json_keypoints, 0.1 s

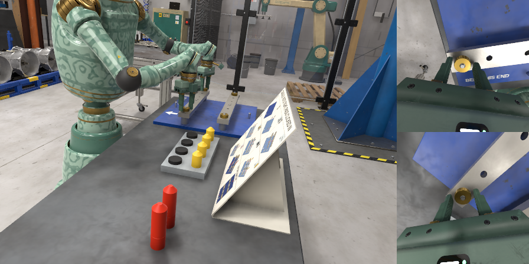R 462 -61 89, 0 0 -100, 57 82 0, 45. L 465 349 89, 0 0 -100, -38 -92 0, 45. Base. Camera 736 -1249 464, -16 92 -37, 97 21 9
{"right": {"points": [462.2, -61.0, 209.5, 443.3, -87.8, 89.5, 480.2, -34.4, 89.4]}, "left": {"points": [464.2, 348.3, 209.5, 452.3, 318.7, 89.4, 477.1, 378.4, 89.6]}, "base": [0.0, 0.0, 0.000]}

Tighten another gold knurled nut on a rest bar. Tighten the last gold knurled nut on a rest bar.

{"right": {"points": [461.7, -61.3, 209.9, 455.7, -93.5, 90.0, 466.7, -29.6, 89.8]}, "left": {"points": [465.4, 348.9, 209.9, 467.8, 316.6, 90.0, 462.9, 381.0, 89.9]}, "base": [0.0, 0.1, 0.000]}
